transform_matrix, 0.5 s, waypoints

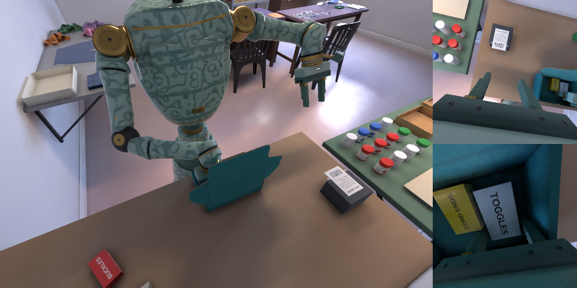R 412 -60 15, 0 0 -100, 0 -100 0, 65. L 428 342 315, 46 2 -89, 0 -100 -2, 59. Base. Camera 828 -207 723, -63 27 -72, 41 91 -2
right matrix: 1.000 -0.002 0.001 0.412 -0.002 -1.000 0.005 -0.060 0.001 -0.005 -1.000 0.015; gripper: 0.065
left matrix: 0.886 0.000 0.464 0.428 -0.009 -1.000 0.018 0.342 0.464 -0.020 -0.886 0.315; gripper: 0.059
base: 0.000 0.000 0.000

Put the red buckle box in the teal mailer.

right matrix: 1.000 0.011 -0.001 0.411 0.011 -1.000 0.012 -0.065 -0.001 -0.012 -1.000 0.126
left matrix: 0.886 0.000 0.464 0.428 -0.009 -1.000 0.019 0.342 0.464 -0.021 -0.886 0.315
